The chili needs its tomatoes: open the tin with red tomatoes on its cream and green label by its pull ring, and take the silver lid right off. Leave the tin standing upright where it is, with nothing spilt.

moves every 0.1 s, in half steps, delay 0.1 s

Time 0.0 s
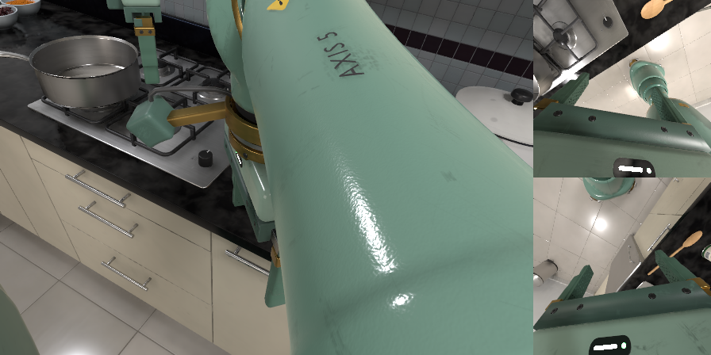C543 R505573302499600500469500595110e510524229 L459567383500600501530501405110e387506377

hold
R500504500 L500504500
R500514500e500508500 L500514500e505504492
R500530500e503520501 L502528499e506516487
R502542499e507532500 L502542499e506530487
R503552501e512540500 L503550501e505538492
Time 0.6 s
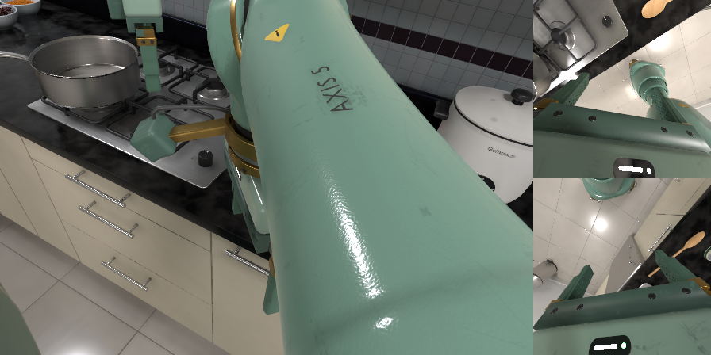C543 R505578302499600499469500595110e511526229 L459571383500600500530500405110e388508376

R500552500e513542502 L501552502500500500500e504542500
R499548498e513542502 L500548500e502546503
R500542500501500502500e512538500 L499542498e500548504
R500540500e513538502 L499540498e501550506
R499542498e513540502 L499540498e501552509
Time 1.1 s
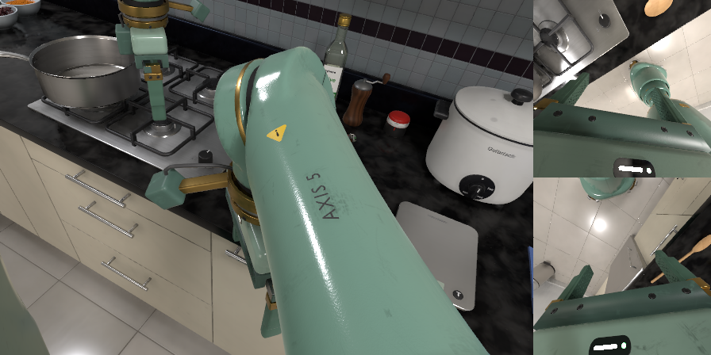C543 R505591302499600500469500595110e514536229 L459584383500600500530500405110e389519376

R500540500e513540502 L498542501e501554509
R500540500e512538505 L498540501e499556510
R499540498e514538504 L499540498e499562517
R499536498e511536503 L499536498e500564519
R497536499e512536505 L497536499e499562514
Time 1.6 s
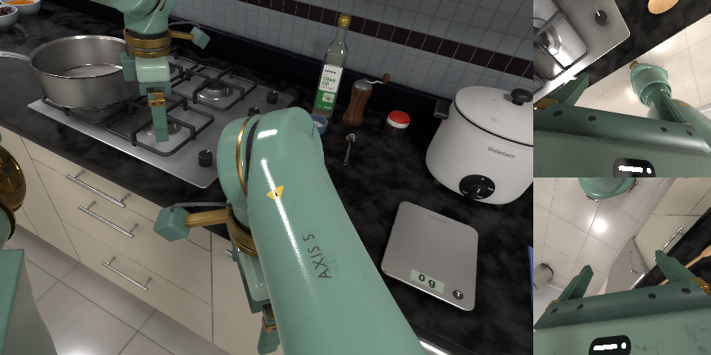C543 R505601302498600500469500595110e517547230 L459595383500600501530500405110e388534379

R497536499e512536505 L498536501e498558508
R497526499e509532504 L501530502e501548502
R496514498499500498500e505520501 L503518501e503530498
R496502498e500504500
hold
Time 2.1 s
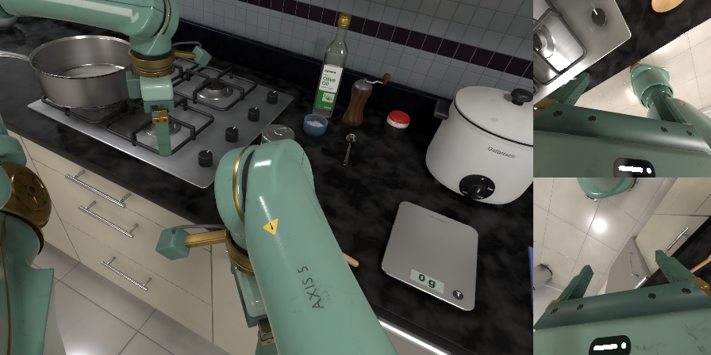C543 R505608301499600499469500595110e520555230 L460602383500600501530501405110e388547380

hold
hold
hold
R502504515507512508500 L516500507500494500500
R504508530512524516500 L537498515500488500500
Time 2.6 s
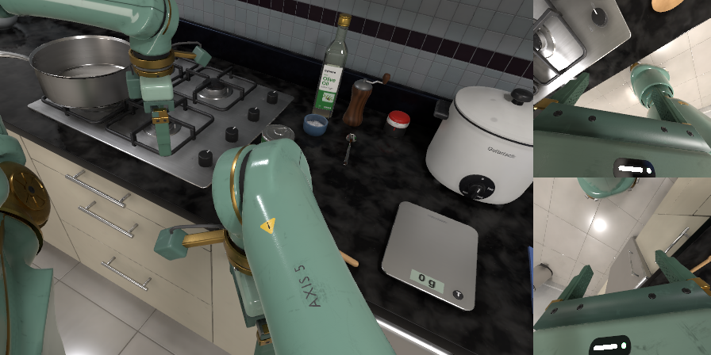C543 R505608302499600500469500595110e520554230 L460602383500600501530500405110e388547381

R510512541515530521500 L559496525500486500500
R513514541516530523500 L569496531500486500500
R511512542517530520500 L570494533502486499500e572492516
R510512545517530520500 L572494532502486499500e572504523
R510512545517530520500 L573496533501486497500e572508523
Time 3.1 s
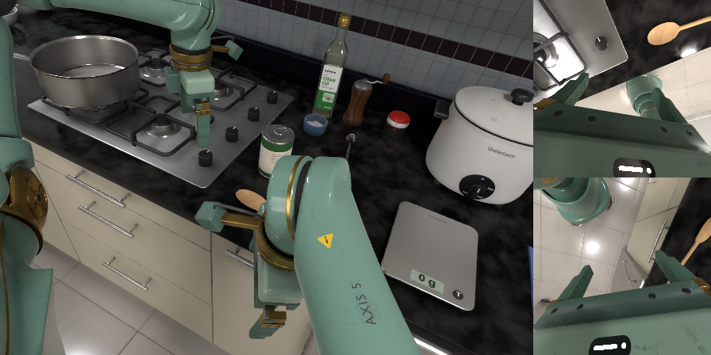C543 R507611312483597516497484599110e525564232 L476601390499600501542501409110e403543383

R512512544517528520500 L573496533501486497500e569512519
R512510544517528520500 L572494532501486497500e571518518
R512510544517530520500 L572494532502486499500e573522517
R512510544517530520500 L570496533502486499500e573522513
R512510544517530520500 L570496533501486497500e576526511
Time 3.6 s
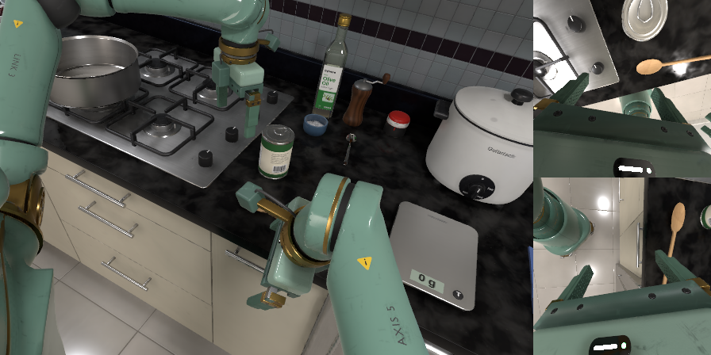C543 R511614324472589535527473592110e528575233 L495599399499600501553501415110e423546388

R512510544517530520500 L572500532501486497500e576530506
R514508543515528521500 L570504533501486497500e576532504
R514508543516528519500 L562512531502486499500e571536502
R514508543516530519500 L552520525502486499500e558538503
R512508537517530520500 L535528516502486499500e536536506
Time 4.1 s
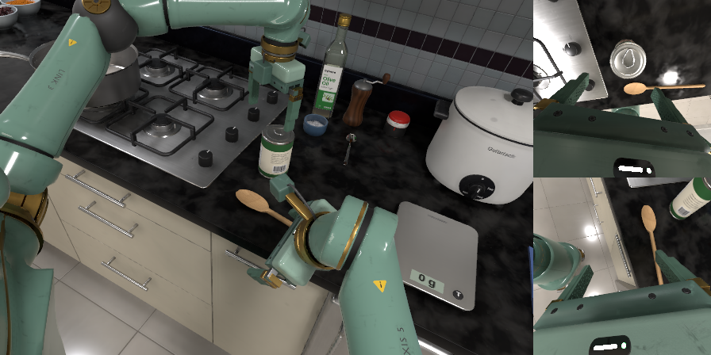C543 R514616336468578554556469577110e530586235 L513600407499600500563501423110e443554389

R511504531516528519500 L518526508501488497500e515526510
R505502516510518513500 L506516503501492497500e502514508
Le500506504
L497498499500500500500
hold
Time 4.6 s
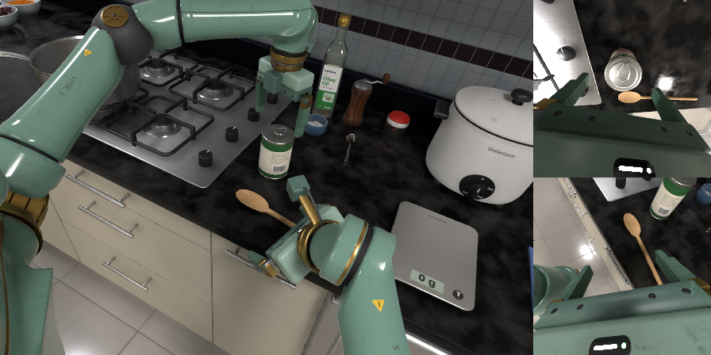C543 R516617341469569566571471564110e531594234 L517605408500600500569500427110e448559390

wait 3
R497498499
L499498498
hold
hold
L497498499
hold
L500512500500498500490
L503534501500496500500e498524513
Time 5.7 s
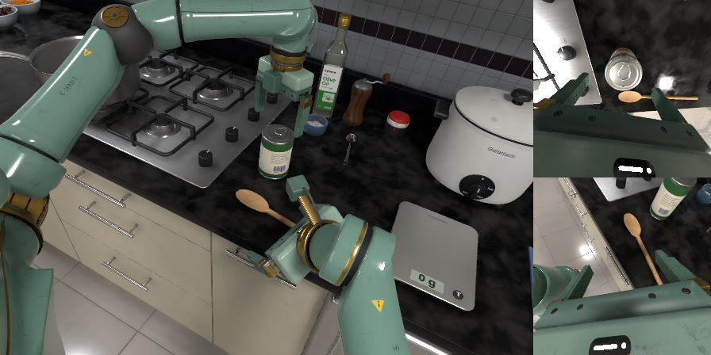C543 R516617341469569566571470564110e531594234 L517605408500600500569500427110e447559390

L501552502500496500500e498534520
L502556503500496500500e496532516
L501548502500496500500
L502534499500496500500
L500518500
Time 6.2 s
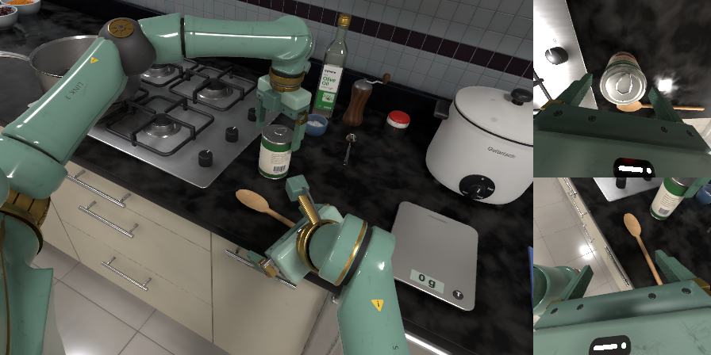C543 R516617341469569565571471564110e531594234 L518616409500600500571500430100e447566393

L498506501500498500500
hold
L499498498
L499498498501500497470
hold
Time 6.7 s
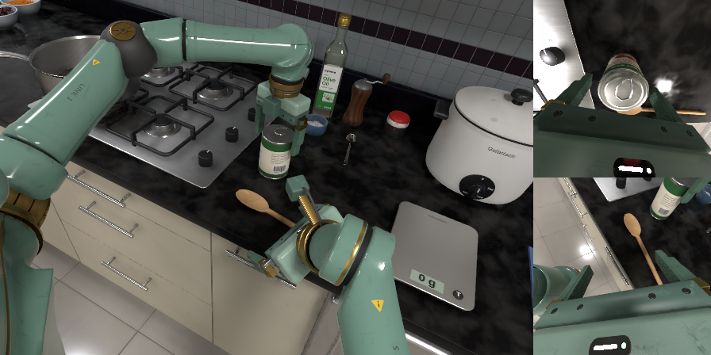C543 R516617341469569566571470564110e531594234 L518619409500600500572500431100e448567394

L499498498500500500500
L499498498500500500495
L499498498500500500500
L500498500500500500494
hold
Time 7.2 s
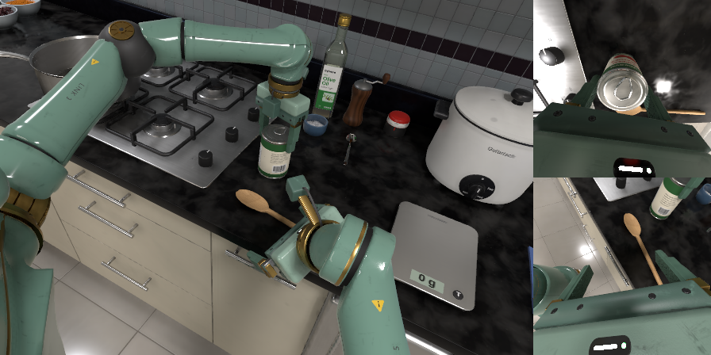C543 R516617341469569566571471564110e531594234 L518619409500600500572500431073e447567394

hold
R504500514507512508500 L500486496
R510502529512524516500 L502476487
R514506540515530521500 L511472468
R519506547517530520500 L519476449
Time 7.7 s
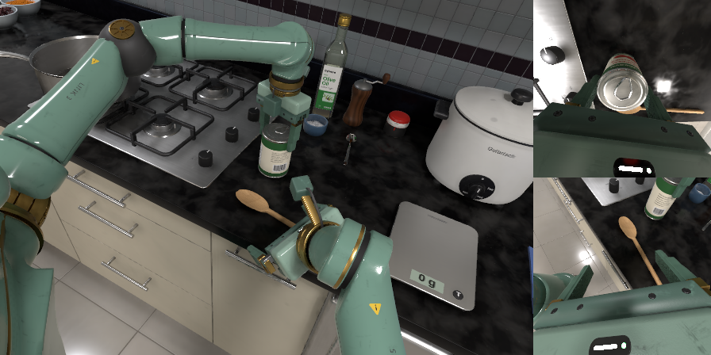C543 R517618344471565571577472557110e531596234 L518617408500600500572500431073e447566393

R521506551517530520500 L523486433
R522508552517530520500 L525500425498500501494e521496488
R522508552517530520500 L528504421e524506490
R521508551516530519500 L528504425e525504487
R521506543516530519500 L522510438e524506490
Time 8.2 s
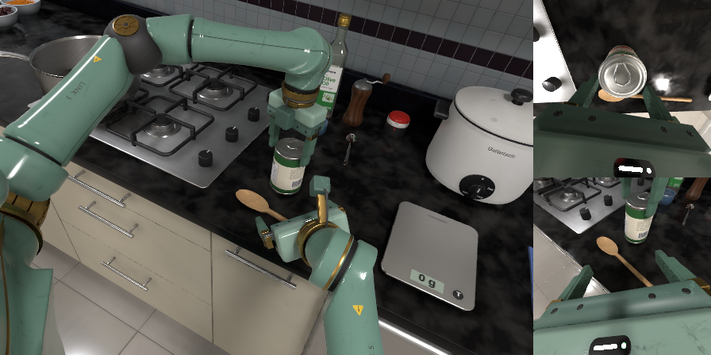C543 R523620358481549585594483531110e528606240 L524615392500600500572500431078e452563390

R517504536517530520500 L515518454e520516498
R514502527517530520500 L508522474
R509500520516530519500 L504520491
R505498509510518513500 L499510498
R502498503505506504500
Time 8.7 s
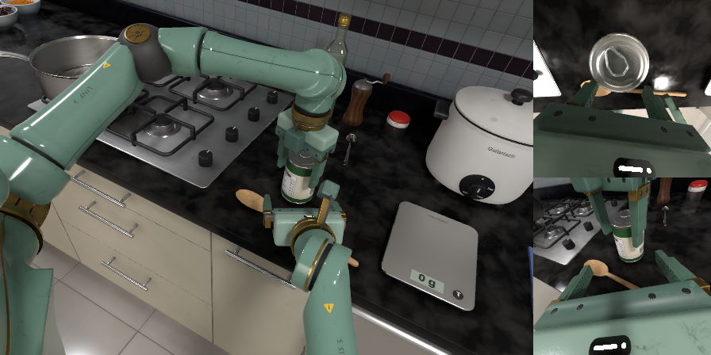C543 R527621366498535593600498503110e525614243 L528619382500600500572500431069e456565389

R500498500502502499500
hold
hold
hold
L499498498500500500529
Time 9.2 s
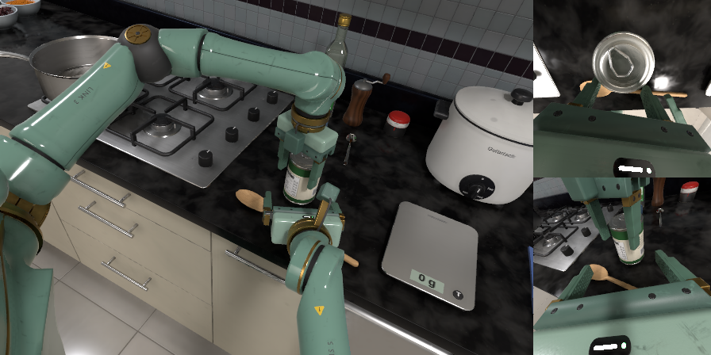C543 R527621367500534594600500500110e525615243 L528620382500600500572500431069e456566389

hold
hold
hold
L505498509
L516498528
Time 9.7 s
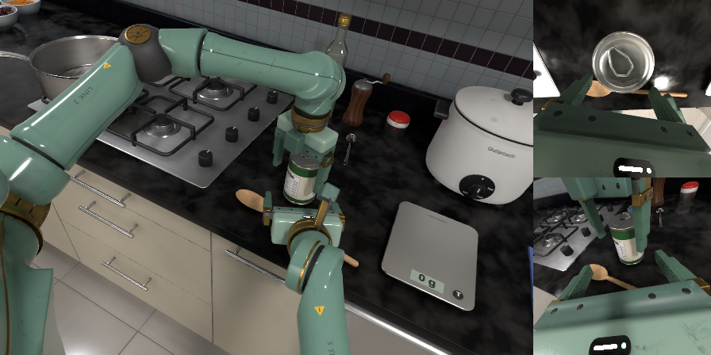C543 R527621367500534594600500500110e525615243 L528620381500600500572500431098e456566389

L523498540
L521498536
L513498522
L504498511
hold
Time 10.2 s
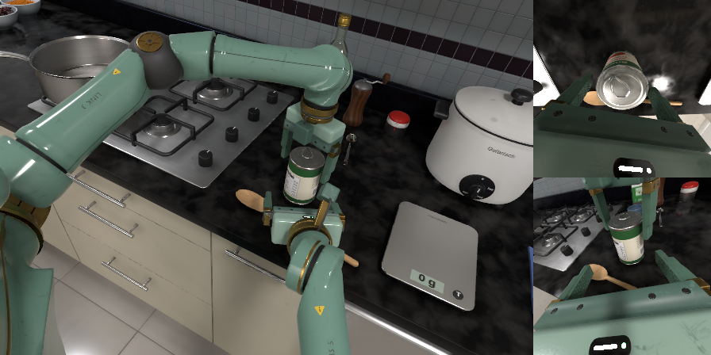C543 R528621367500534594600500500110e525615243 L533619389500600500572500431098e461567387

hold
L499498498502500499469
hold
hold
hold
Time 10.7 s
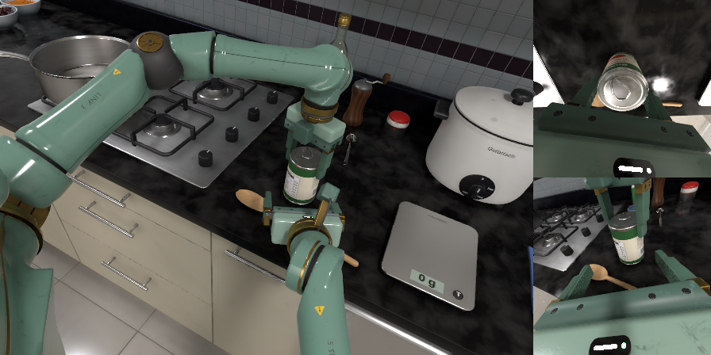C543 R527621367500534594600500500110e525615243 L533619389500600500572500431073e461567387

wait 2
L497490495500500500490
L494482490
L487480478
L478486467
L477494465
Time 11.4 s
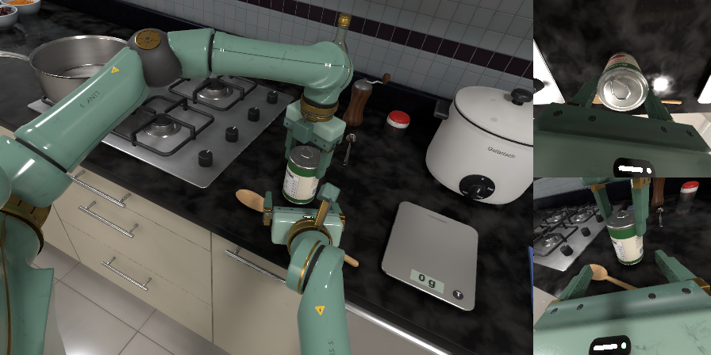C543 R528621367500534594600500500110e525615243 L532617387500600500572500431073e459566387

L481502472
L490508483
L496510493
hold
hold
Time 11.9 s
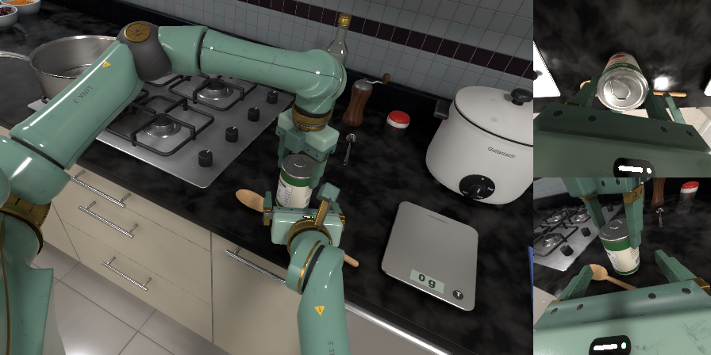C543 R528621367500534594600500500110e525615243 L528619382500600500572500431073e456564388

L497498499
hold
L497500499500500500517
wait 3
L499498498500498500500
L499494498500484500500e500500500
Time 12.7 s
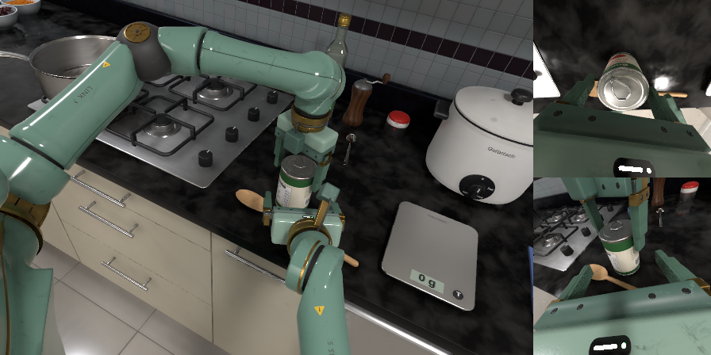C543 R527621367500534594600500500110e525615243 L528619382500600500572500431090e456565388

L501486497500470500500
L500482496500464500500e502494496
R499500503 L500478496500464500500e497498499
R500506519 L500476496500462500500e500492496
R498516540 L501476497500462500500e501492495
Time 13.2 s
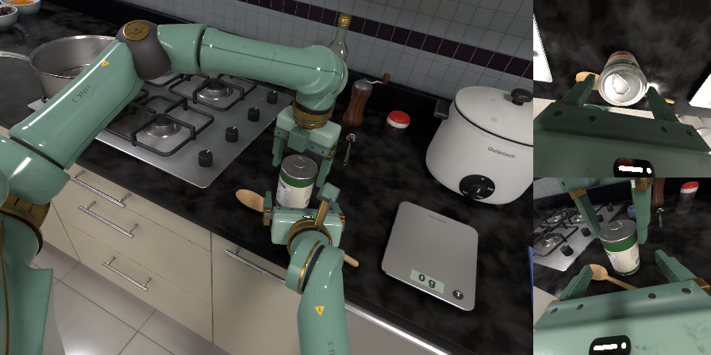C543 R528621367500534594600500500110e524615244 L528616381500600500587500450090e456564388

R500522556 L500476496500464500500e501496497
R502524562 L499478498500464500500e503498498
R502524562 L499478498500462500500e503498498
R502522555 L500482496500462500500e504494495
R501516541 L500484496500464500500e500488493
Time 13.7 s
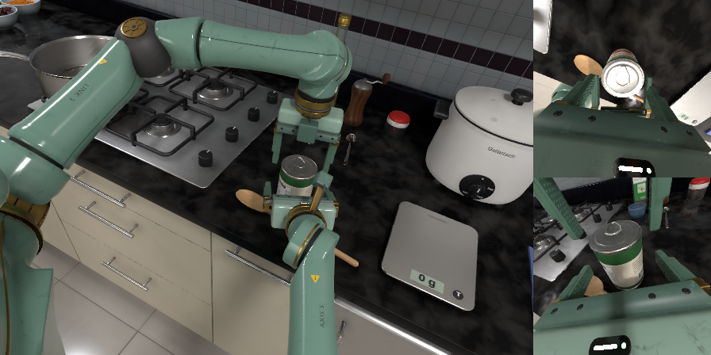C543 R528627381500534594600500500110e516615258 L528610380500600500598500482090e456562387

R500510528499502498500 L500488496500466500500e500488493
R502504515 L499492498500478500500
hold
R500500500
R499500498500500500460 L499498498500500500460
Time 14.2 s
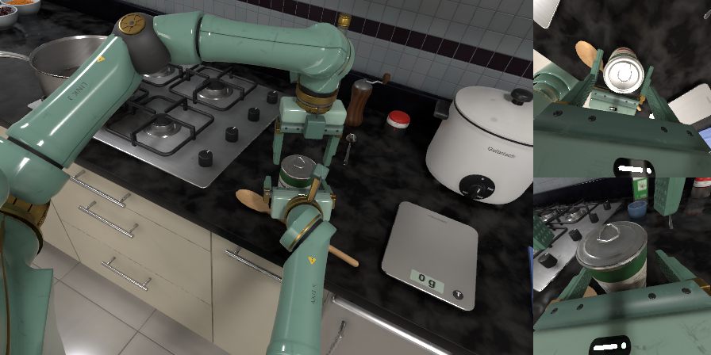C543 R528630388500534594600500500110e510614265 L528608380500600500600500506090e456560386

R499498498500500500460 L499498498500500500460
R499498498500500500460 L499498498500500500467
R500498500500500500460
R500498500500500500490
R499498498500500500490
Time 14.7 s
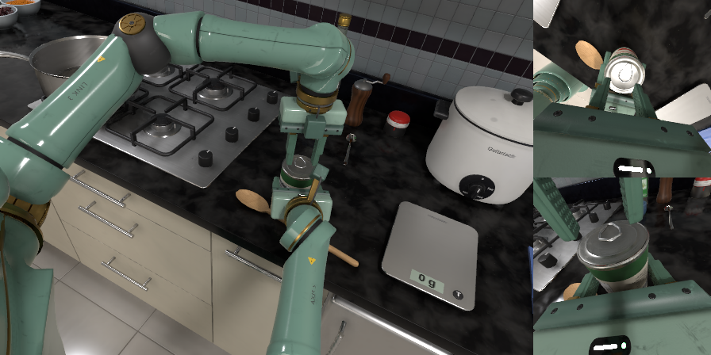C543 R528630387500534594600500500073e510614265 L528608380500600500600500506040e457560386

R499498498500500500490
hold
hold
hold
L503512501
L503526501
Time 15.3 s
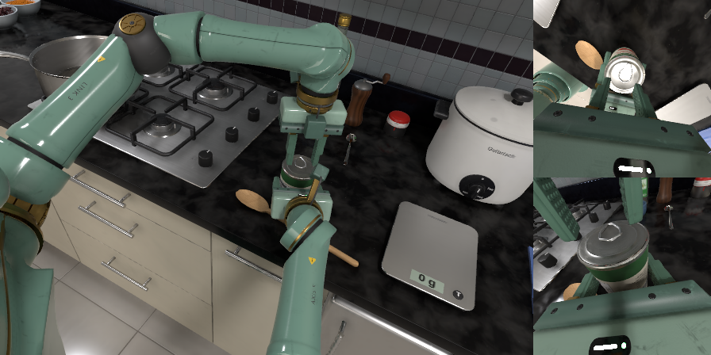C543 R528630387500534594600500500074e510614265 L528608380500600500600500506040e457560386

L503524501
L500514500
hold
hold
L497504499500500500481
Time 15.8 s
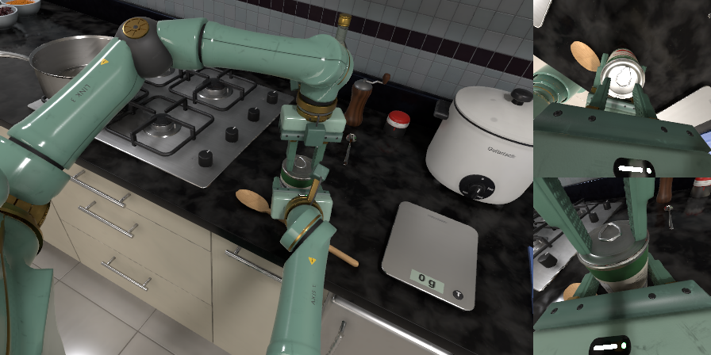C543 R528630387500534594600500500074e510614265 L529612380501600500600499506040e457562386

hold
hold
hold
L500504500501500502495
hold
hold
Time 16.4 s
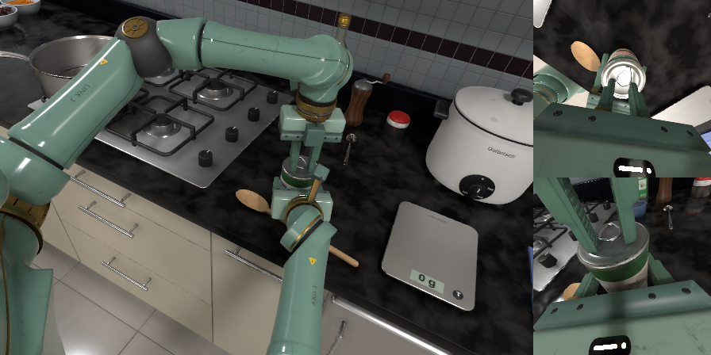C543 R528630387500534594600500500074e510614265 L529612380500600500600500506024e457562386

R498500501 L498498501
R498502501 L499492505
L499488510
L497486515
L498486520
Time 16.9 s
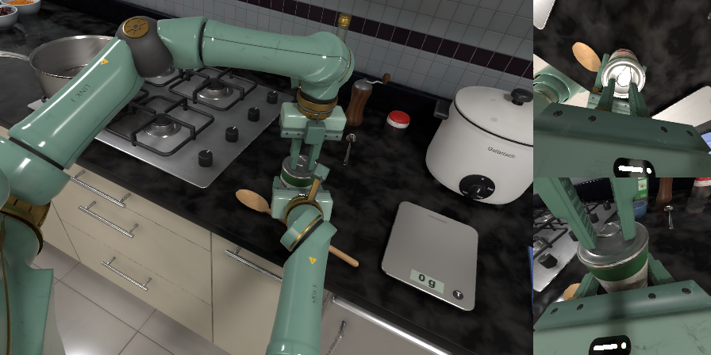C543 R528630388500534594600500500074e510614266 L529611381500600500600500505024e457562386

L499484522502498499500
L500486523
L498490524
L497496527
L497504527
